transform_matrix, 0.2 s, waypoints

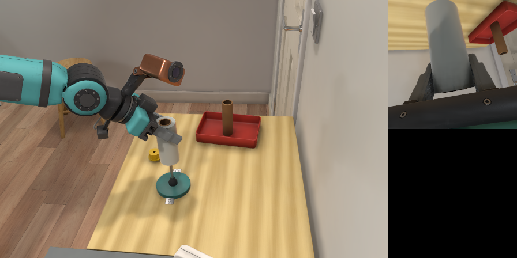R 825 95 173, 73 9 -68, -12 99 0, 47. Camera 768 -575 669, 13 79 -59, 98 -20 -6
matrix: -0.678 -0.120 0.725 0.825 -0.082 0.993 0.088 0.095 -0.730 0.000 -0.683 0.173; gripper: 0.047

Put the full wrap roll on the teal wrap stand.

matrix: -0.679 -0.120 0.724 0.826 -0.082 0.993 0.087 0.095 -0.730 0.000 -0.684 0.124; gripper: 0.043
